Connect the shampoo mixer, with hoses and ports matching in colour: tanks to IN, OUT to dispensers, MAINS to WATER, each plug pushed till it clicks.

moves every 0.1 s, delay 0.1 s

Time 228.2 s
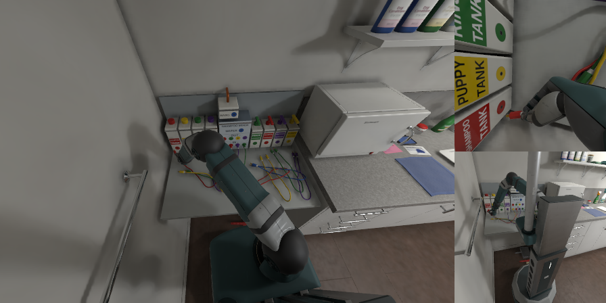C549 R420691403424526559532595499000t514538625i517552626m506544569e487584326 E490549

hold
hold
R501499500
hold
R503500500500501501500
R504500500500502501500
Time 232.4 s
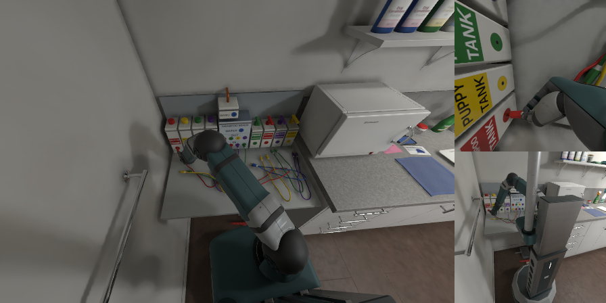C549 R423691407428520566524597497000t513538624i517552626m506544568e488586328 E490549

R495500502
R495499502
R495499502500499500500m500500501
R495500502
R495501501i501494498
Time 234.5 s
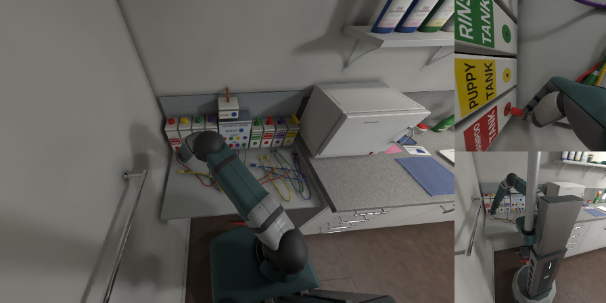C549 R420690408425528561532595496000t513538624i518548625m506544568e488586327 E490549

hold
R499500501500500500500i501500500
hold
hold
Ri500501500
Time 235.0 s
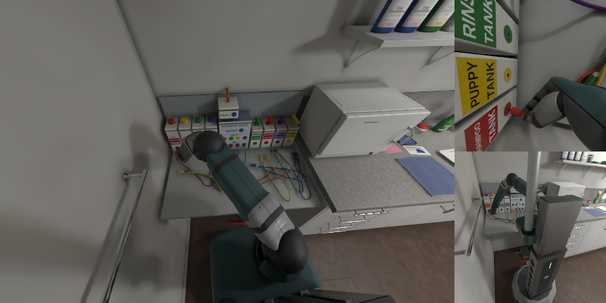C549 R420690408425528560533594497000t513538624i518548625m506544568e488586327 E490549

hold
hold
R501500501t501503499
hold
hold
R500500502
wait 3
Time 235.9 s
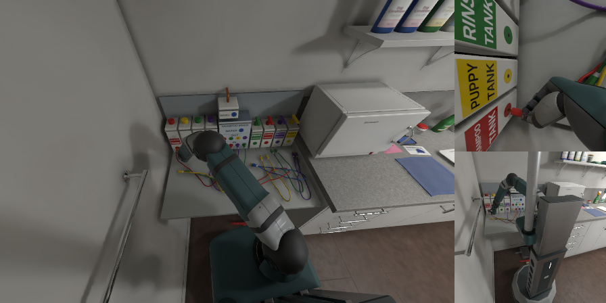C549 R420690408425528560533594497000t513537624i518548625m506544568e488586328 E490549

R499500499
hold
Ri500502500
Rt501503499
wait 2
Rt501501499i501503501
R500500500t501495500i500510502m500500502
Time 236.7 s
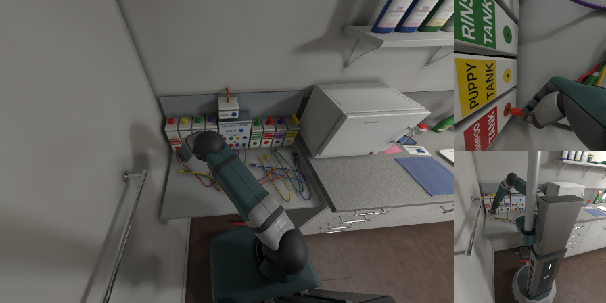C549 R420691408425528560533594497000t513537624i518548625m506544568e488586327 E490549

Rt501489500i499518502m500500505
Rt500489501i498521502m500500506
R498501501502500502500t500492500i498518499m500500504
R497502501503501504500t500497500i497508498
R497503501504501505500t501500500i498500499
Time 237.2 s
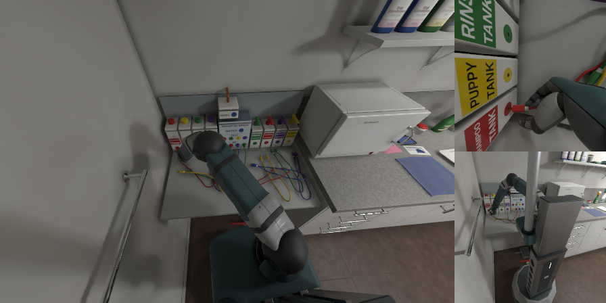C549 R419691408425526561531595499015t514526624i517569626m506544574e488586327 E490549

R497502501504501505500i499497500
Ri500497500
R499500500i500497500
R500500500t501501500
hold
Rt500501500
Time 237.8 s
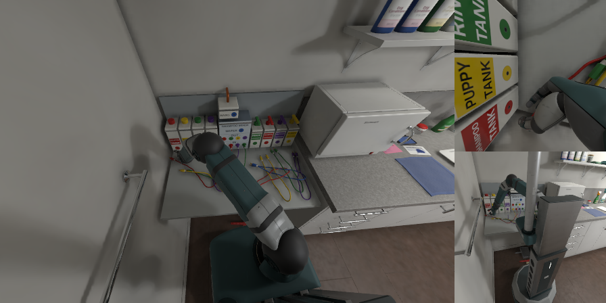C549 R418691408424519562526596502012t515527624i516566626m506544574e487588328 E490549

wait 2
Rt500499500i499501500
hold
R504499499
R509498498500501501500
R513496497
R513496496500501500500
R509498497
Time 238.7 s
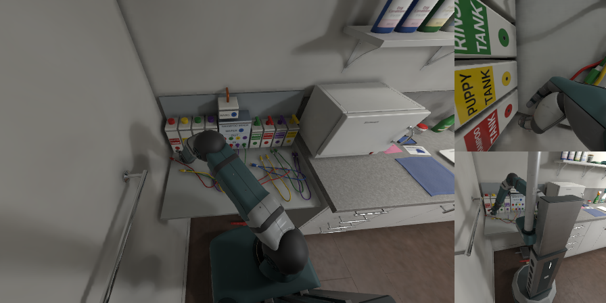C549 R422690407425519564526597502013t515527624i515567626m506544574e488586327 E490549

R504499499
hold
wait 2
R500498496502498499500
R501497492504494497500
R501495488509488493500
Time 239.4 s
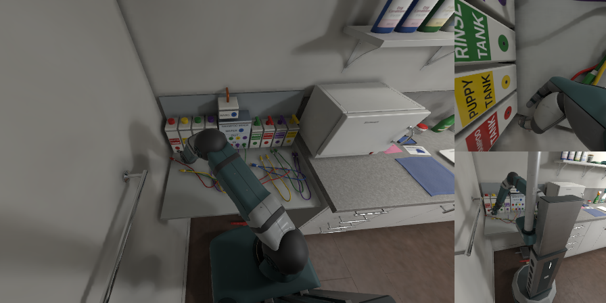C549 R424689406424519562527596504013t515527624i515567626m506544574e489583327 E490549

R501494488513483489500t500501501
R501495490516480487500
R501496492517479486500t500501500
R500496495518479486500
R499495497518480485500
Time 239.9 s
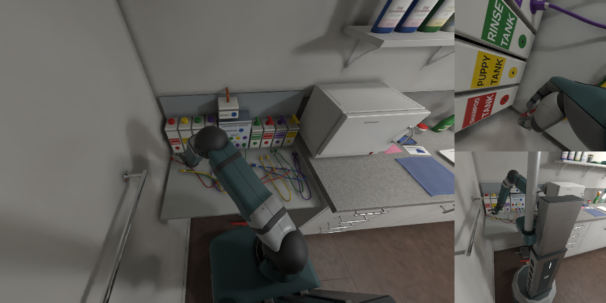C549 R424687400413522544539586534012t515527625i515567626m506544574e490580326 E490549

R500496499518481485500
R499496500518481485500
R498496502518481484500
R498496503518481484500
R498496505518482484500
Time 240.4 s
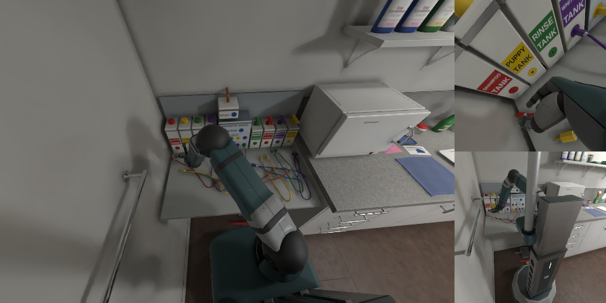C549 R423686399409536521539557572012t515528624i515567626m506544574e491580326 E490549

R497496506518482483500
R497496507519482483500
R496497509519483483500
R496498512519484483500
R496500514517485484500
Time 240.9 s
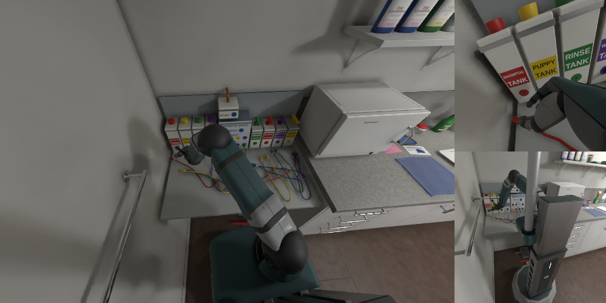C549 R422685402419558509524519595012t515528624i515567626m506544574e492581328 E490549

R497503513512490488500
R498505511507495494500
R499504506503498498500
hold
hold
